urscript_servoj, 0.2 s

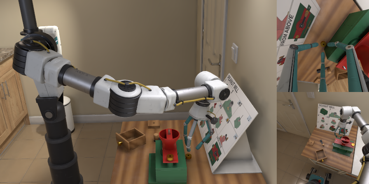R joints 71 28 -76 55 -101 94 26, 610 -171 60, -20 1 -98, -98 0 20, 38, tips 0 -26 199, 22 13 199, -22 13 200. Torso joints 464. Camera 430 -1231 779, -2 92 -40, 100 0 -6
servoj([1.2446, 0.4880, -1.3256, 0.9570, -1.7685, 1.6443, 0.4473])
rq_move(199)
set_thumb([0.000, -0.026, 0.199])
set_index([0.022, 0.013, 0.199])
set_middle([-0.022, 0.013, 0.200])
set_torso([0.464])

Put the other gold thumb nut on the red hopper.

servoj([1.2167, 0.4863, -1.3327, 0.9518, -1.7779, 1.6104, 0.4438])
set_thumb([0.000, -0.025, 0.199])
